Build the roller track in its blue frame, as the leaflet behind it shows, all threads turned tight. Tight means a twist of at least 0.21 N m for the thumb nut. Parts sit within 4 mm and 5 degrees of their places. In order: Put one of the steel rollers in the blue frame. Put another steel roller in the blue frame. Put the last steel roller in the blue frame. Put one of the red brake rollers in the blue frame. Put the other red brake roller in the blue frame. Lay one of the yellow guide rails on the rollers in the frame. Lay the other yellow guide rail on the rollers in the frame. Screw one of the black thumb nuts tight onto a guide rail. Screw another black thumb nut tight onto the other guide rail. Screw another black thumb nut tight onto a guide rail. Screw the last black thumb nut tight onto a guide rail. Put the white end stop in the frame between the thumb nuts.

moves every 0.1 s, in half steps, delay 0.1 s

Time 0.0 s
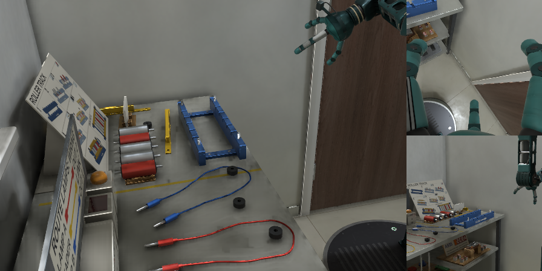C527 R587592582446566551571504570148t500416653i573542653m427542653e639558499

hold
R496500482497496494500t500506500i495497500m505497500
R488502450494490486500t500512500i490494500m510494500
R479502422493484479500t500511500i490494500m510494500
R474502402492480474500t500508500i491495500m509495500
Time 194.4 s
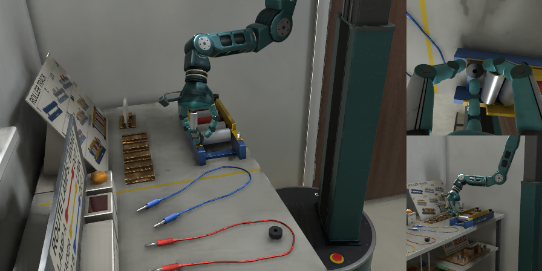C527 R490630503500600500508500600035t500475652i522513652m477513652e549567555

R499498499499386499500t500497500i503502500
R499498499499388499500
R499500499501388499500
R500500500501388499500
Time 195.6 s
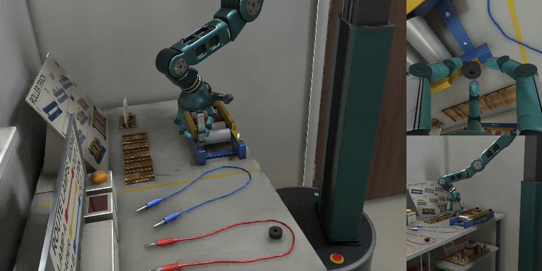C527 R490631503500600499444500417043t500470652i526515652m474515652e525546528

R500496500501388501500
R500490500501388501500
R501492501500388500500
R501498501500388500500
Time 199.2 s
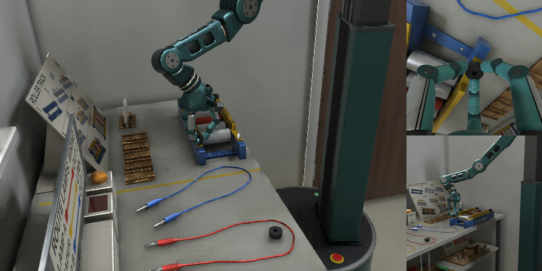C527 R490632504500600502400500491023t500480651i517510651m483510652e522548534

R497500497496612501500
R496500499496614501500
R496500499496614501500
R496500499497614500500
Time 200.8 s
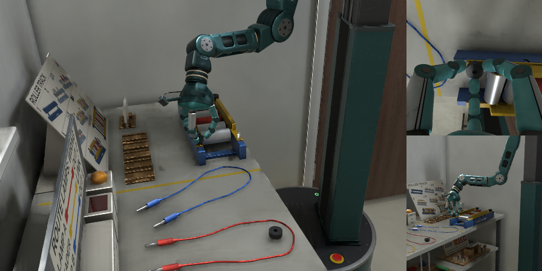C527 R490630503499600500516500599032t500476651i521512651m479512652e550567555

R500498500499388499500t500495501
R501500499500386497500m499501501
R501500499501386499500i501501500
R501498499501386499500
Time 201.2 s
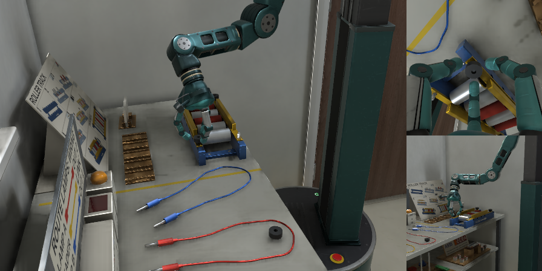C527 R490630503499600500429499571043t500470652i525514652m474515653e534560547

R500502500501388499500
R500504500501388499500
R501504499503388497500
R501502499501388499500
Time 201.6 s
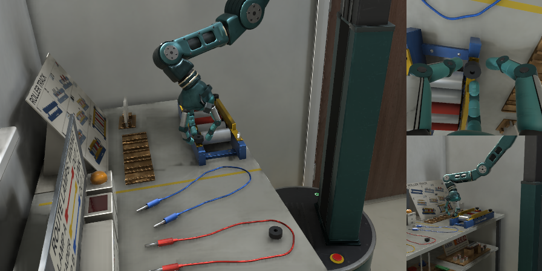C527 R489631503499600499400499505043t500470652i526515652m474515653e526553540

R501500499501388499500
R503500500501388499500
R503498500501388501500
R503500500501388501500
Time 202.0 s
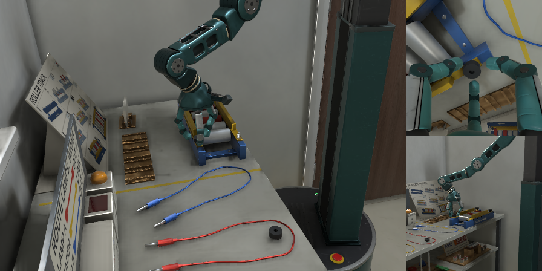C527 R490631503501600500429500429043t500470652i526515652m474515653e522545529

R501498499500388500500
R500494500500388500500
R501494501501388501500
R503498500500388503500
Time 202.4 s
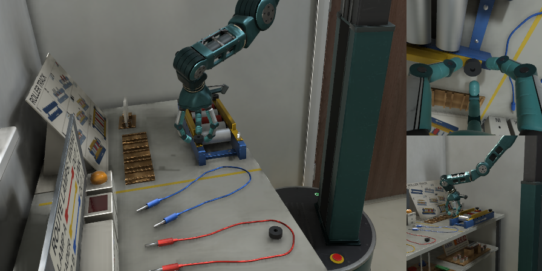C527 R490630503501600500516500401043t500470652i526515652m474515653e536555532

R503500500499388501500
R501500501500388500500
R501500501500390503500
R501500501499388501500
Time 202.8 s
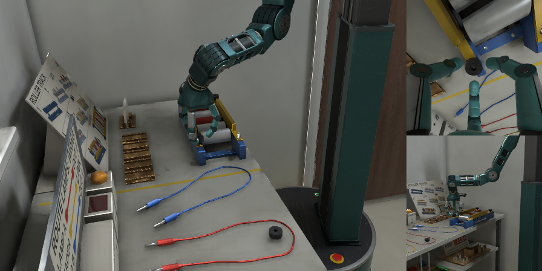C527 R490630503501600500578500437043t500470652i526515652m474515653e545562539

R500504503500388500500
R500508503499388501500
R499510501499414501500t500505500i496498500m505497500
R499508501497456500500i492495500
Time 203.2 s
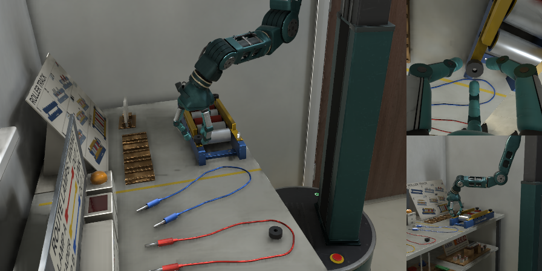C527 R490631503500600501598500519041t500471652i525514652m475514653e554567552

R499506501t500505500i496498500m505497500
Rt500505500i496498500m505497500
Rt500505500i497498500
Rt500505498i493496497m508496496
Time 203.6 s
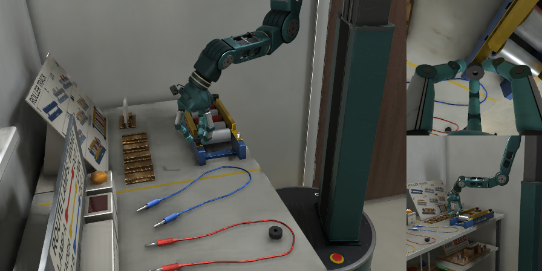C527 R489632503500600500597500525029t500478652i520512652m480512653e554568553

Rt500509495i485491492m515491491
R500502500500524500500t500506497i489494495m511494494
R501500499500564500500t500507497i487493494m513493494
R501500499500594500500t500512495i482489490m518489490
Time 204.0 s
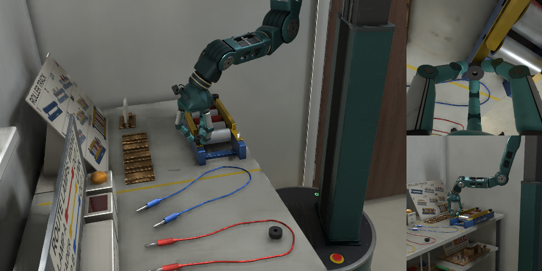C527 R490632504500600500600500503025t500480651i518511652m482511652e553567551

R501500499500608500500t500512494
R501500499500614500500
R500500497501614499500
R500500497501612499500
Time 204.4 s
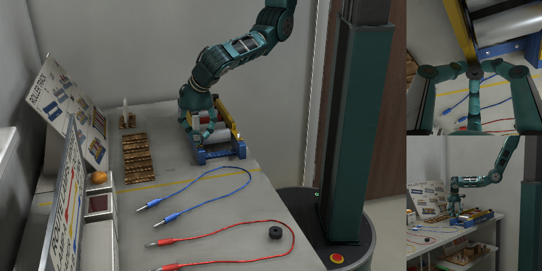C527 R490632504500600499570499429024t500480651i518510651m482510652e545562540

R500500497501612499500t500512494i481489489
R499498496501614499500t500513494m519489489
R499498496501614499500i480488489
R499498496500612500500
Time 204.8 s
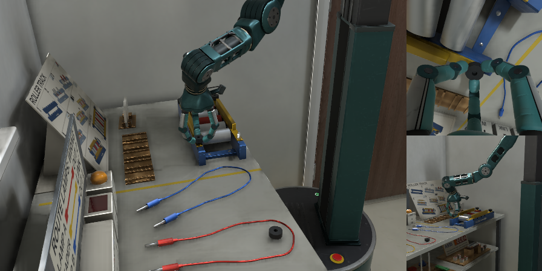C527 R490632504500600500495500400024t500480651i518510651m483510651e533552530

R499498496499612499500t500514493
R497498497499614499500
R497498497499614499500
R497498497499614499500
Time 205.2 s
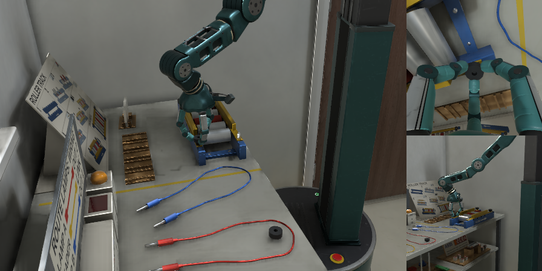C527 R490632504499600501429500429024t500480651i518510651m482510651e524546528

R497500497497614500500
R497500497497614500500
R497498497497612500500
R496500499497612500500
